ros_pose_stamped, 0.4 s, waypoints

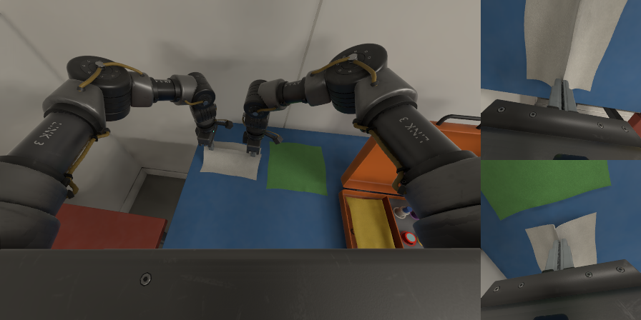R 553 -56 71, 0 0 -100, -98 19 0, 2. L 587 124 71, 0 0 -100, -98 19 -1, 2. Base. Head 0 57. Camera 120 0 693, 54 0 -84, 0 -100 0
right_pose: {position: {x: 0.5528, y: -0.0562, z: 0.0709}, orientation: {x: -0.638, y: 0.770, z: -0.001, w: 0.002}}
right_gripper: {position: 0.0021}
left_pose: {position: {x: 0.5870, y: 0.1242, z: 0.0709}, orientation: {x: -0.637, y: 0.771, z: -0.003, w: 0.001}}
left_gripper: {position: 0.0021}
base: {forward: 0.0000, left: 0.0000, turn_left: 0.000}
head: {pan: -0.002, tilt: 1.000}

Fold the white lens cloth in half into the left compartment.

right_pose: {position: {x: 0.5356, y: -0.0489, z: 0.1231}, orientation: {x: -0.625, y: 0.780, z: 0.000, w: 0.000}}
right_gripper: {position: 0.0000}
left_pose: {position: {x: 0.5758, y: 0.1295, z: 0.1232}, orientation: {x: -0.624, y: 0.781, z: 0.003, w: -0.001}}
left_gripper: {position: 0.0000}
